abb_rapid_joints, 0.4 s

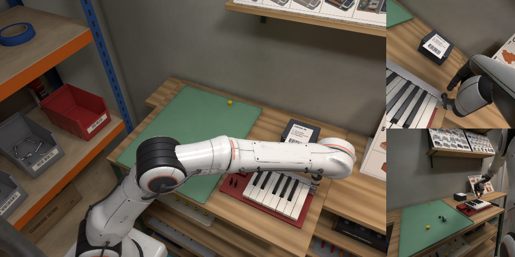R joints 53 31 76 18 60 -82, 564 -488 963, -2 -1 -100, 100 -7 -1, 9, tips 21 45 176, 22 88 178, 9 62 104, -14 57 93, -30 55 84. Torso joints 443. Base. Camera -86 -450 1801, 58 38 -71, 47 -88 -9
MoveAbsJ [53.0,31.3,76.5,18.0,60.2,-82.2], vmax, fine, tool0;
g_MoveTo 9.3;
Set_thumb [20.9,44.8,176.5];
Set_index [22.3,88.3,178.2];
Set_middle [8.5,62.4,103.8];
Set_ring [-13.7,57.1,93.3];
Set_little [-29.8,55.2,84.1];
Set_torso [443.2];
Set_base [0.0,0.0,0.0];

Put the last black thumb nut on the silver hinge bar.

MoveAbsJ [53.0,30.6,74.4,15.9,63.1,-81.1], vmax, fine, tool0;
g_MoveTo 8.9;
Set_thumb [20.6,45.0,176.5];
Set_index [22.1,88.2,178.2];
Set_middle [8.5,61.4,105.6];
Set_ring [-13.8,57.4,93.5];
Set_little [-30.2,54.8,83.8];
Set_base [-0.1,-0.1,0.0];
